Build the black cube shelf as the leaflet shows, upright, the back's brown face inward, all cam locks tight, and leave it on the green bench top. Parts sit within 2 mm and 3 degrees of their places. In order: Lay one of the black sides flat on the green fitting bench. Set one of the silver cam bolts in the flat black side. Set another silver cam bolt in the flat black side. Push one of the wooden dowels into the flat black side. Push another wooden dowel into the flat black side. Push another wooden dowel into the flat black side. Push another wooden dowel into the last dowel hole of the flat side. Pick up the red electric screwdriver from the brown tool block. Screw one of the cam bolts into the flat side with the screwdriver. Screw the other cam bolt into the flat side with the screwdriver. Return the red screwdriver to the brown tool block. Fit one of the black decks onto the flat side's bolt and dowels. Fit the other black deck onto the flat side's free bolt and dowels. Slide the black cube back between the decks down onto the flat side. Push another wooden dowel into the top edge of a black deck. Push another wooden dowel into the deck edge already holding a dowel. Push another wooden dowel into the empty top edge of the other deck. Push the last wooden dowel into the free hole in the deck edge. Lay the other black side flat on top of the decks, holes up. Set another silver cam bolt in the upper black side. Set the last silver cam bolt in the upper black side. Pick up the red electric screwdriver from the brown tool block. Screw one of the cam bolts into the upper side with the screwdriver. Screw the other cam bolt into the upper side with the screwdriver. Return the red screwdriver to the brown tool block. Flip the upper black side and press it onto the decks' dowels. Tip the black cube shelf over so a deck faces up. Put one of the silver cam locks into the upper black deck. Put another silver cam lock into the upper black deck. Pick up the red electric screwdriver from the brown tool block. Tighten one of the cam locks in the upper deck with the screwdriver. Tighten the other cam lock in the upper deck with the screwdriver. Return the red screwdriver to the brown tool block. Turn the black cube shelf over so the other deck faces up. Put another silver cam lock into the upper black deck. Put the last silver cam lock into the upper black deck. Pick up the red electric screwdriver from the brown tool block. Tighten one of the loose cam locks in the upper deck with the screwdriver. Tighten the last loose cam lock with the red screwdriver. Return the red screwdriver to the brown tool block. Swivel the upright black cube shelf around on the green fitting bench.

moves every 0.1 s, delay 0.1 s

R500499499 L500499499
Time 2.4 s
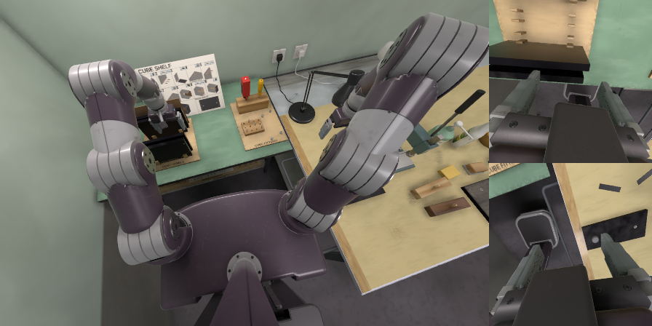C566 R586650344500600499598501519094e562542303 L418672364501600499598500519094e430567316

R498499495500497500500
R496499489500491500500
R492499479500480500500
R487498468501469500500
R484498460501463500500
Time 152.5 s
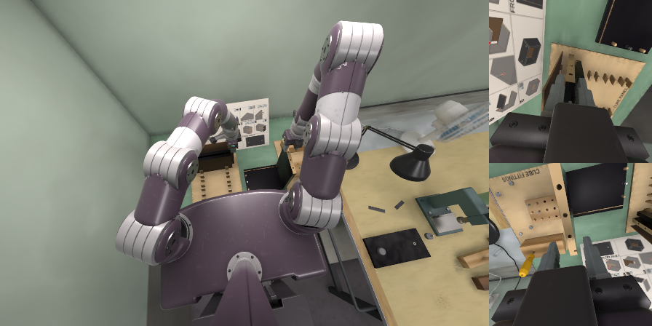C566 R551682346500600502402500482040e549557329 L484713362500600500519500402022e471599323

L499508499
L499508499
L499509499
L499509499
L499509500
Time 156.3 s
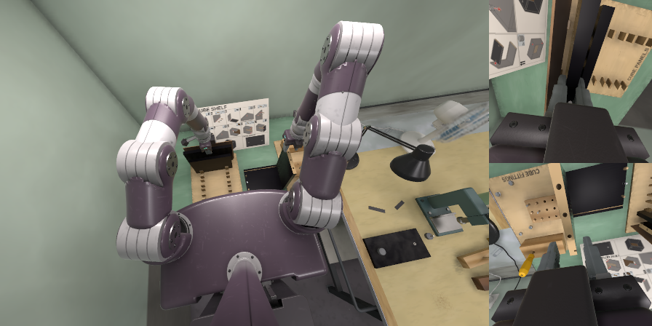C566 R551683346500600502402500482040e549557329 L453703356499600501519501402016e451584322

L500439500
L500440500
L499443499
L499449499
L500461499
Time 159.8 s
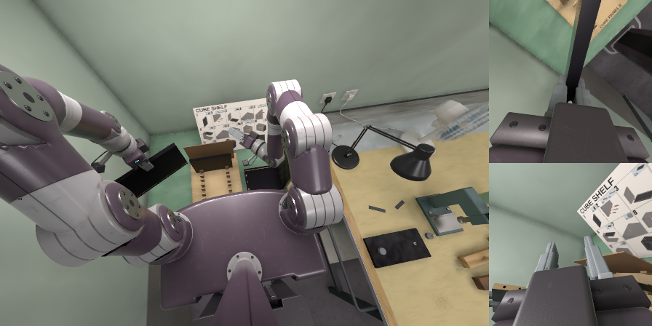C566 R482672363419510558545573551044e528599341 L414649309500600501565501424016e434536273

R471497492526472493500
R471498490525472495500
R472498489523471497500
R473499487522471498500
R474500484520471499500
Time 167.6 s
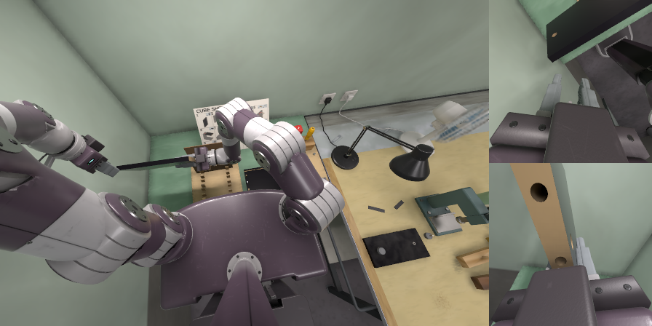C566 R431668322400503495494455589020e493596322 L397626296500600501586500449030e440530257

R529488509523523489500
R531489508522520483500
R532491508520517479500e497466482 Le500501500
R534493508518513475500
R535496507517509472500
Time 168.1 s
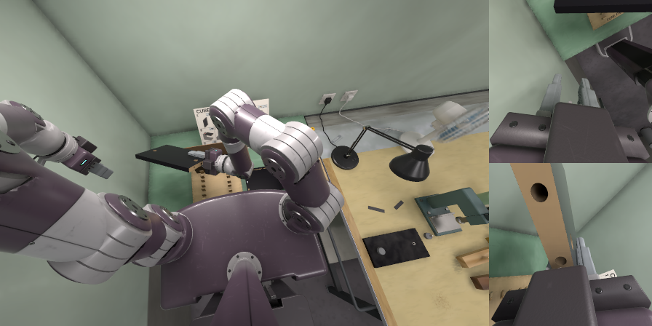C566 R448664328412528538502423563020e493577311 L396625295500600501587500451030e440530257

R536497507514504469500
R537499506511501467500
R538500506508496467500
R540500504506492467500
R540501504504487467500
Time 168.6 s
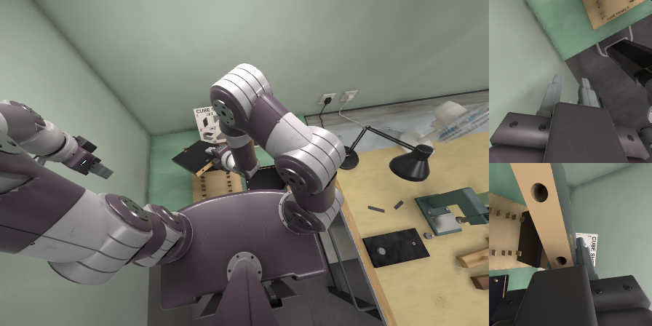C566 R468665331442566548452425545020e502556304 L396625295500600501587500451030e440530257

R538504504502482468500
R539508504500479470500
R540511503497477471500
R542518503493476473500
R543524503490475476500
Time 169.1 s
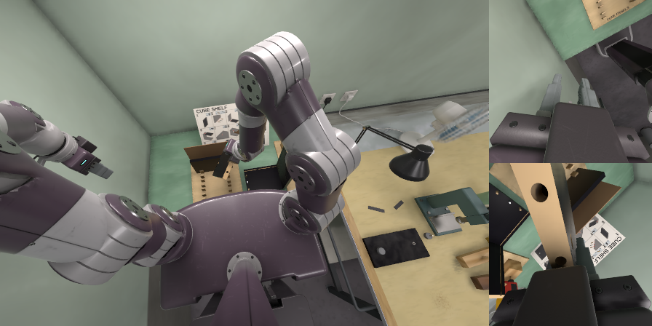C566 R489670332475592531407469518020e512549307 L396625295500600501587500451030e440530257

R544533503487475480500
R543541503485477483500
R539547503487484488500
R532547503491491494500e509544536
R520536501e506537526
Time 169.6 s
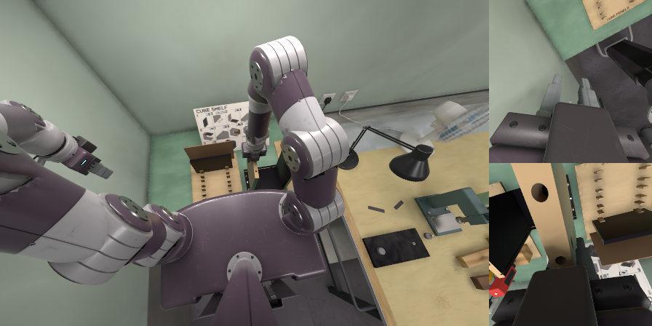C566 R511691333498600502401499483020e516566326 L396625294500600501587500451030e440530257

R509525500499499499500e500526515
R502512500 Le499498501
hold
hold
hold
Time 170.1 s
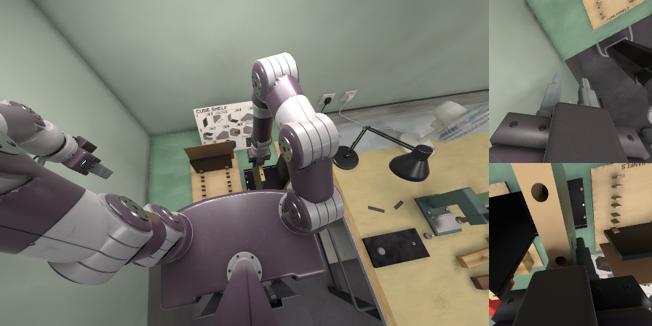C566 R514701334500600501402500482020e516573330 L396626294500600501587500451030e440530257

hold
R501499499
hold
hold
hold
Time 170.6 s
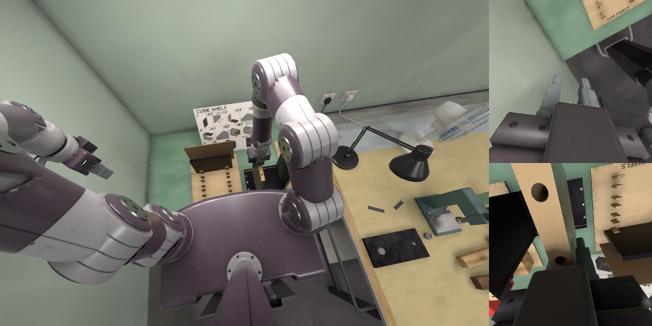C566 R514701334500600501402500482020e516574330 L396626294500600501587500451030e440530257

R493500500
R485502503499501500500
R477504505
R474505506e477508500 Le500501500
R478506505500500499500e481509502
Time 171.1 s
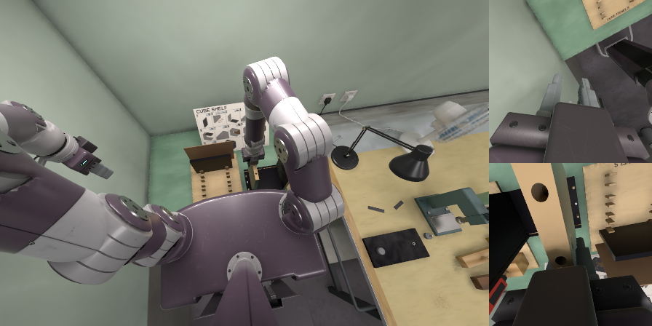C566 R505703336500600500402500483020e509576330 L396626295500600500587500451030e440530257

R487508502e486509504 Le500501500
R495508500e492509503 L501499498
R500506499e496507503
R501502499
hold
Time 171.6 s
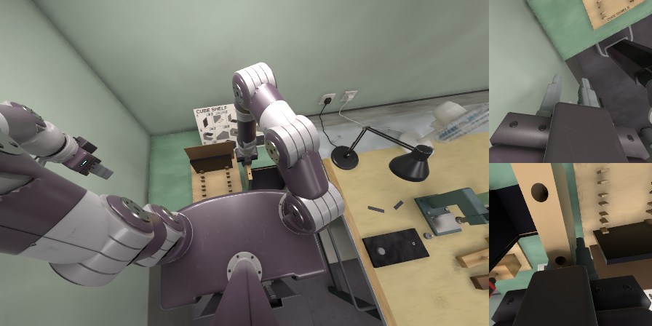C566 R501707337501600499402500483020e505580332 L396626294500600501587500451030e440531257

hold
hold
hold
R502498499
R502496499
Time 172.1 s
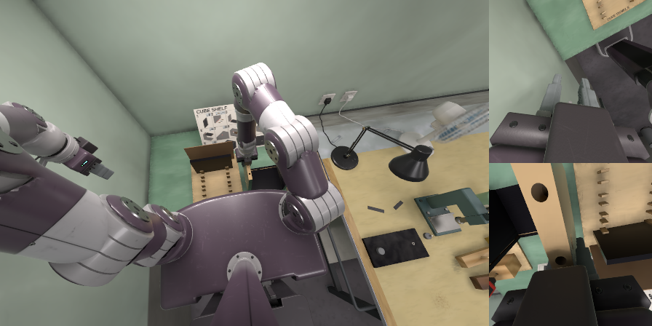C566 R502707337501600499402500483020e505580331 L396626294500600500587500451030e440531257

R501494499
R501493499
R501494499
hold
hold
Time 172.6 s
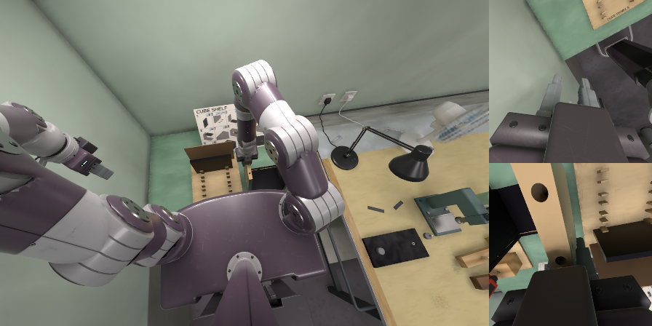C566 R502705337501600500402501483020e505578331 L396626294500600501587500451030e440531257

hold
hold
hold
R500499499
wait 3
R502500500
R502502500
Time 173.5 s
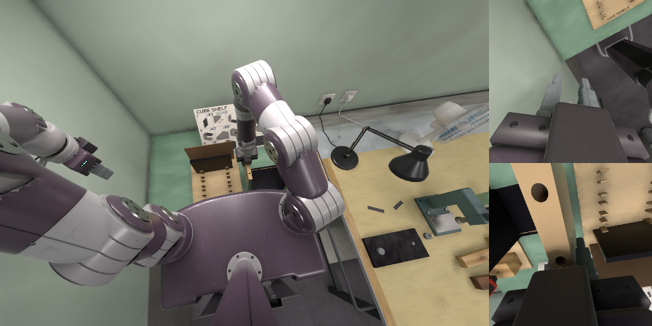C566 R502706337501600500402501483020e505579332 L396626294500600501587500451030e440531257

R502504500
R501503500
R501501499
hold
hold
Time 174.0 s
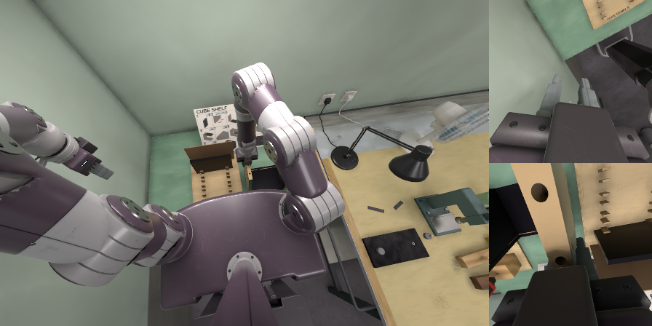C566 R502708338501600500402501483020e505581332 L396626294500600501587500451030e440531257

R501501499
R501504499
R501507499
R501507498
R501508498
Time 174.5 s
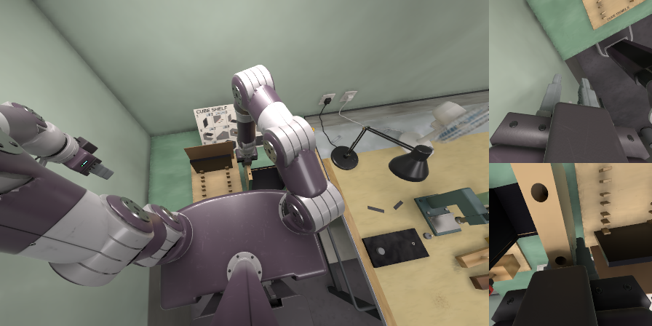C566 R502710338501600499402501482020e504583333 L396626294500600501587500451030e440531257

R501509498
hold
R502508499
hold
hold
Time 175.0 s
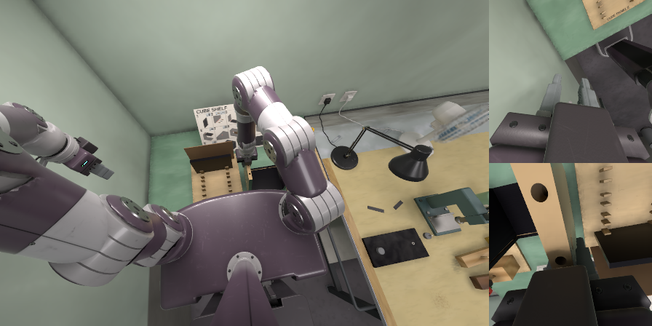C566 R502711339501600498401501483021e505584334 L396626295500600501587500451030e440531258

hold
L502499502
R501506498
R501501497
R501499497501500500510
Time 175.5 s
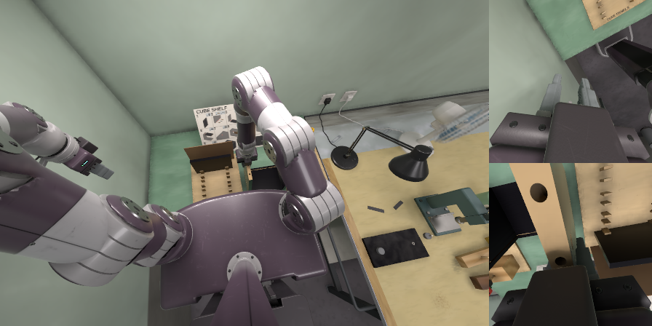C566 R501711338501600500402501482020e504584333 L396626294500600500587500451030e440531257

R501499498501500500506
hold
R501499498
R501498498
R501495499
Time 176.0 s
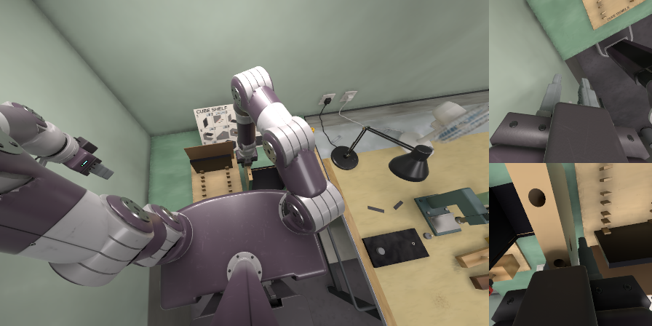C566 R502711338501600501402501482026e504584333 L396626294500600501587500451030e440531257

R501492499
R500490499
R500490499499500501500
hold
R501497499
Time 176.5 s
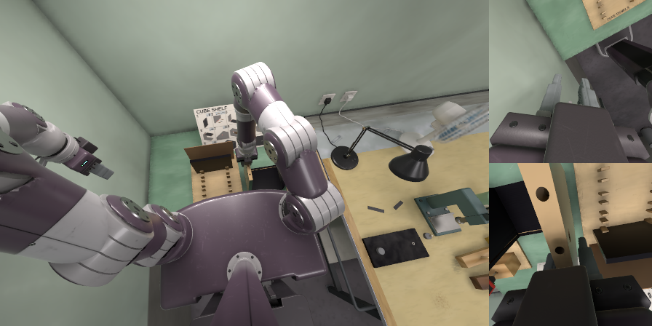C566 R501707338500600500402500482026e505580332 L396626294500600501587500451030e440531257

R501499499
hold
hold
R501499499500500500474
hold
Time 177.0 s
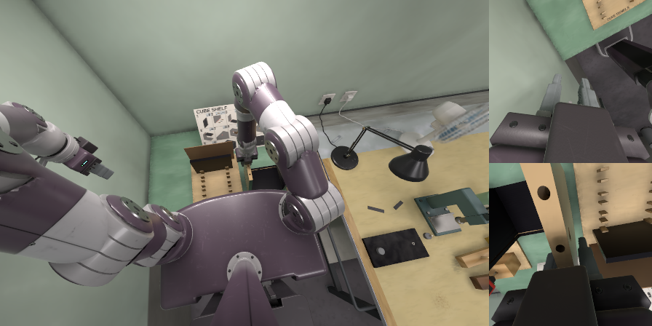C566 R501707338500600500402500482025e505580332 L396626294500600500587500451030e440531257

hold
hold
hold
hold
R500501497
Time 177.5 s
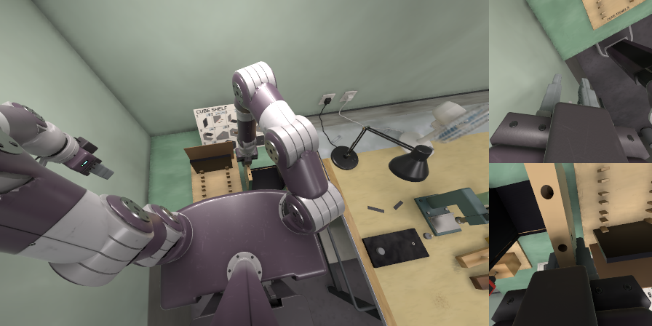C566 R501707337500600500402500482020e505580331 L396626294500600500587500451030e440531257

R501504493
R501506495
R500507503
hold
R501507495
